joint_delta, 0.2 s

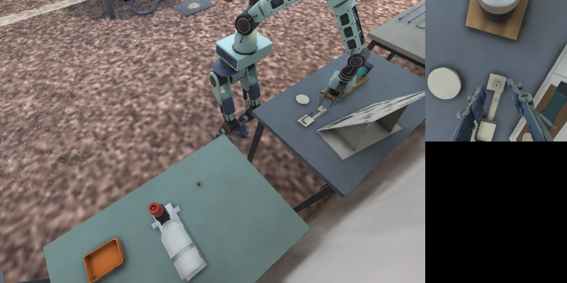R joints -22 45 -6 91 6 44 74, 546 170 879, -1 0 -100, 86 50 -1, 46. Torso joints 386. Base. Camera 780 -755 1690, -43 29 -86, 59 81 -2

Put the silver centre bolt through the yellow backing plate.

R499501500501499496500500 B500500500
